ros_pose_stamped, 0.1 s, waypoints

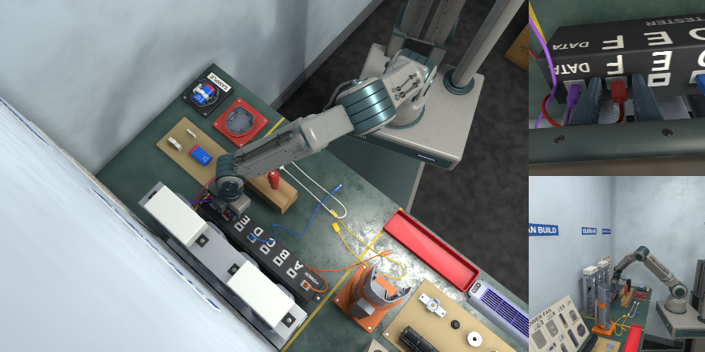R 542 -335 110, 20 -8 -98, 34 94 0, 32. Camera 804 -52 1351, -30 -17 -94, -37 93 -5
pose: {position: {x: 0.5420, y: -0.3352, z: 0.1102}, orientation: {x: 0.173, y: 0.979, z: -0.020, w: 0.107}}
gripper: {position: 0.0320}

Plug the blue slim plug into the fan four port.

pose: {position: {x: 0.5420, y: -0.3353, z: 0.1101}, orientation: {x: 0.173, y: 0.979, z: -0.020, w: 0.107}}
gripper: {position: 0.0000}
